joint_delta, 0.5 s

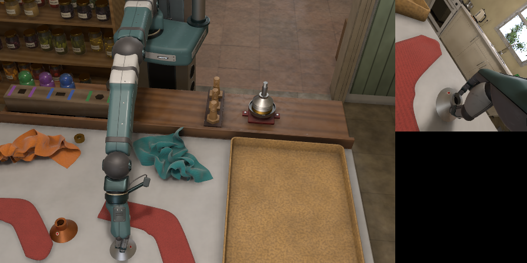R joints -16 80 40 23 -12, 810 217 35, 5 -12 -99, 90 43 0, 17, tips 15 24 124, 15 67 125, 7 44 66. Torso joints 701. Base. Camera 1409 628 1163, -68 -21 -70, -30 95 0

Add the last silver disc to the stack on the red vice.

R487460606376252485t500507499i501494499m500500501 B500500500
